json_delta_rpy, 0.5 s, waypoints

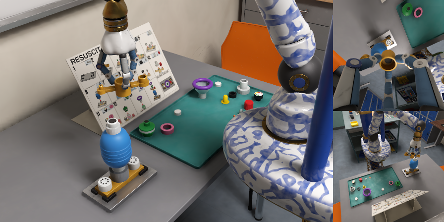R 444 261 325, 0 0 -100, -87 -50 0, 35, tips 0 -26 146, 22 12 146, -22 13 145. Base. Camera -248 896 833, 54 -64 -55, -78 -63 -3

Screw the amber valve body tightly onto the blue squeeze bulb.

{"arm": {"position": {"x": -13.0, "y": 55.5, "z": -14.8}, "rotation": {"roll": -0.2, "pitch": 0.0, "yaw": 28.6}, "grip": 0.14, "thumb": {"thumb_x": 0.0, "thumb_y": 22.9, "thumb_z": -10.5}, "index": {"index_x": -27.7, "index_y": -17.3, "index_z": -17.0}, "middle": {"middle_x": 27.4, "middle_y": -15.6, "middle_z": -16.0}}, "base": {"forward": -0.1, "left": 0.0, "turn_left": 0.0}}
